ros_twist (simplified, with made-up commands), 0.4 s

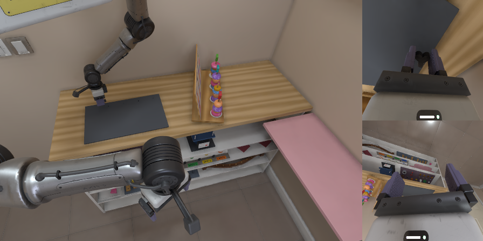R 505 -43 1174, 0 0 -100, 0 -100 0, 94. L -212 91 901, -2 -7 -100, -96 28 0, 31. Base. Camera 657 -149 1679, -46 45 -76, 69 72 1

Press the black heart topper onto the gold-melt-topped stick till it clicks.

right_twist: {linear: {x: 0.000, y: 0.000, z: 0.000}, angular: {x: 0.00, y: 0.00, z: 0.00}}
right_gripper: {position: 0.094}
left_twist: {linear: {x: 0.143, y: 0.115, z: 0.154}, angular: {x: -0.92, y: 0.34, z: -0.34}}
left_gripper: {position: 0.027}
cmd_vel: {linear: {x: 0.000, y: 0.000}, angular: {z: 0.000}}
